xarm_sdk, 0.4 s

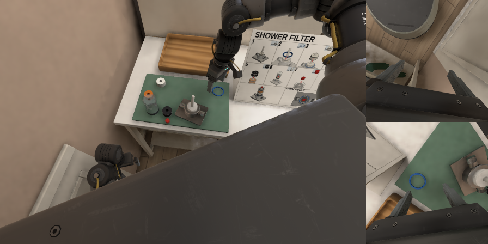R 473 -332 889, -1 0 -100, -40 91 0, 78. L 336 185 666, -4 5 -100, 16 99 4, 110. Camera 107 -23 1438, 40 -16 -90, -38 -93 0
right.set_servo_cartesian([473.2, -331.7, 889.0, 179.9, -0.3, -156.1])
right.set_gripper_position(603)
left.set_servo_cartesian([335.5, 185.4, 665.7, 177.8, -2.5, 170.7])
left.set_gripper_position(850)

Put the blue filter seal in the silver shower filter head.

right.set_servo_cartesian([476.1, -359.0, 863.1, 179.9, -0.1, -141.9])
left.set_servo_cartesian([335.5, 185.2, 665.3, 177.7, -2.5, 170.7])
